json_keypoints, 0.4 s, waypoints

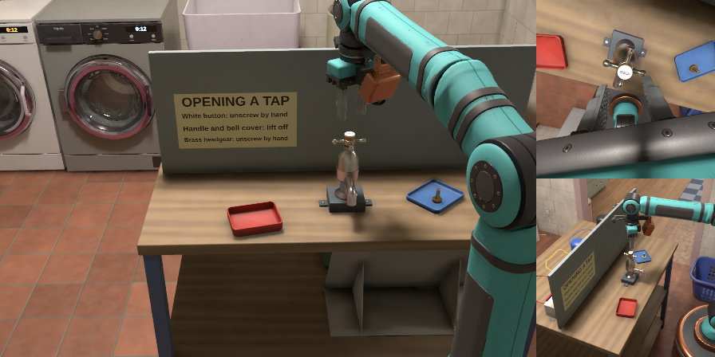R 594 -76 1094, 0 0 -100, 9 -100 0, 42. Camera -413 582 1646, 78 -35 -52, -42 -91 -2
{"arm": {"points": [594.2, -76.3, 1214.0, 591.6, -45.7, 1094.0, 596.8, -107.1, 1094.0]}}

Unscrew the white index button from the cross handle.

{"arm": {"points": [594.9, -75.6, 1162.3, 592.3, -45.0, 1042.2, 597.5, -106.4, 1042.3]}}
